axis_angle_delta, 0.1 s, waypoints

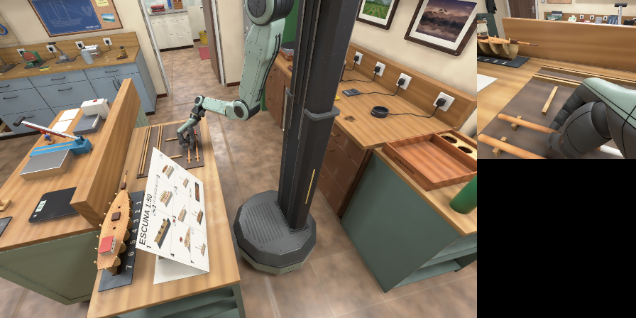R 447 -250 33, 4 53 -85, 100 -7 0, 0, tips 20 44 148, 22 67 150, 8 53 85, -13 48 76. Base. Camera 373 736 796, -15 -72 -68, -96 27 -7

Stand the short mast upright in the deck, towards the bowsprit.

position: 0.0 0.0 3.8; gripper: 0.0; thumb: 0.2 1.4 -0.5; index: 0.3 -1.6 -0.6; middle: 0.0 0.0 -0.7; ring: 0.0 0.1 -0.5
base: 0.0 0.0 -0.1
